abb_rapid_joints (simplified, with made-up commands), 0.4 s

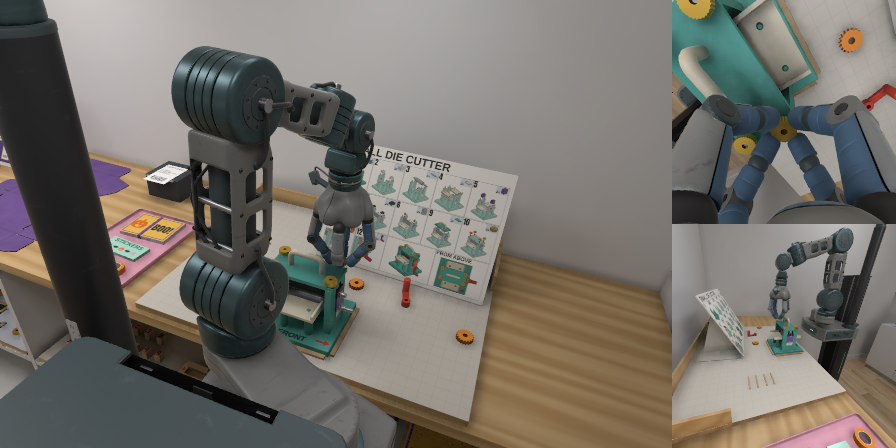R joints -62 73 -4 125 1 60 66, 414 90 180, -1 -1 -100, 21 -98 1, 18, tips 0 -19 156, 18 0 156, 0 19 157, -19 0 156. Torso joints 580. Base. Camera -286 -153 711, 80 29 -52, 37 -93 5
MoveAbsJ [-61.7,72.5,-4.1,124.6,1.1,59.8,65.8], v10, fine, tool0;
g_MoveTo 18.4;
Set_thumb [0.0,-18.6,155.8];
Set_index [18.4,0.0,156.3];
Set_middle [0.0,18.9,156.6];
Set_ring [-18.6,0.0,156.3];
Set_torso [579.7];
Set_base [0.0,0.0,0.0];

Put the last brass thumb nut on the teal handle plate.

MoveAbsJ [-61.7,71.7,-3.1,124.5,2.3,59.3,65.7], v20, fine, tool0;
g_MoveTo 3.6;
Set_thumb [0.0,-9.7,151.2];
Set_index [1.6,-2.5,146.8];
Set_middle [0.0,5.6,150.4];
Set_ring [-2.7,-3.0,147.3];
